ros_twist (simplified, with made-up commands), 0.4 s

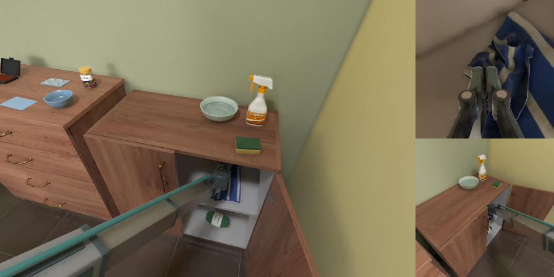R 965 -349 489, 87 0 -50, -21 -91 -36, 2. Base. Camera 180 -399 1360, 74 14 -65, 22 -98 3

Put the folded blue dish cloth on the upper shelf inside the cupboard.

twist: {linear: {x: -0.004, y: -0.019, z: -0.006}, angular: {x: 0.86, y: -0.12, z: -0.43}}
gripper: {position: 0.000}
cmd_vel: {linear: {x: 0.000, y: 0.000}, angular: {z: 0.000}}
